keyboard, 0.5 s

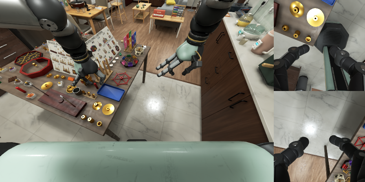R 199 309 316, 0 100 0, -100 0 0, 36, tips 0 -28 144, 23 98 133, 0 25 147, -23 98 133. L -217 374 308, 0 100 0, 100 0 0, 35, tips 0 28 145, 23 -103 129, 0 -25 146, -23 -103 129. Base. Head 0 56. Camera 725, 0 83 56, 100 0 0

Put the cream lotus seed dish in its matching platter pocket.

B 111 -110 4.6
